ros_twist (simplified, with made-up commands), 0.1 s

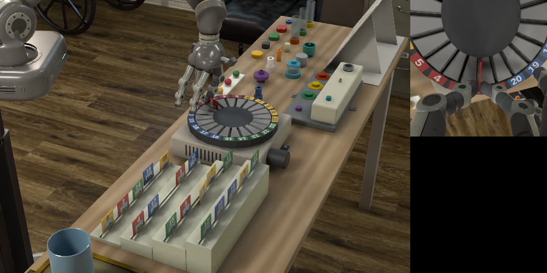R 561 217 133, -2 -5 -100, -63 -77 6, 0, tips 0 -11 176, 30 95 176, 0 10 178, -30 95 176. Base. Camera 678 -1537 1104, -6 84 -54, 100 7 0

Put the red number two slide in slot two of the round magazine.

twist: {linear: {x: 0.000, y: 0.000, z: 0.000}, angular: {x: 0.00, y: 0.00, z: 0.00}}
gripper: {position: 0.000}
thumb: {thumb_x: 0.000, thumb_y: -0.041, thumb_z: 0.010}
index: {index_x: 0.000, index_y: 0.017, index_z: 0.001}
middle: {middle_x: 0.000, middle_y: 0.070, middle_z: 0.020}
ring: {ring_x: 0.000, ring_y: 0.017, ring_z: 0.001}
cmd_vel: {linear: {x: 0.000, y: 0.000}, angular: {z: 0.00}}
